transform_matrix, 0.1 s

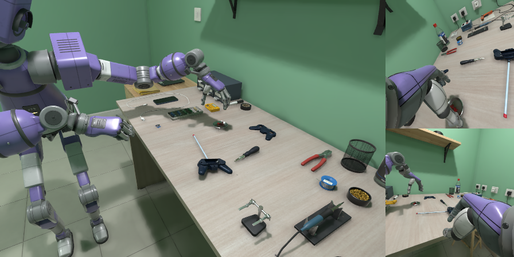R 399 288 141, -23 57 -79, 62 71 33, 9, tips 14 30 124, 15 64 125, 6 44 74, -10 40 66. L 316 705 135, 0 0 -100, -79 -61 0, 91, tips 15 6 124, 22 -100 125, 4 -100 125, -13 -101 122. Camera 1074 158 550, -75 43 -50, 49 87 1
right matrix: -0.750 0.621 -0.226 0.399 0.416 0.710 0.568 0.288 0.514 0.332 -0.791 0.141; gripper: 0.009; thumb: 0.014 0.030 0.124; index: 0.015 0.064 0.125; middle: 0.006 0.044 0.074; ring: -0.010 0.040 0.066
left matrix: 0.613 -0.790 -0.001 0.316 -0.790 -0.613 0.002 0.705 -0.003 -0.001 -1.000 0.135; gripper: 0.091; thumb: 0.015 0.006 0.124; index: 0.022 -0.100 0.125; middle: 0.004 -0.100 0.125; ring: -0.013 -0.101 0.122

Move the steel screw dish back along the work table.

done
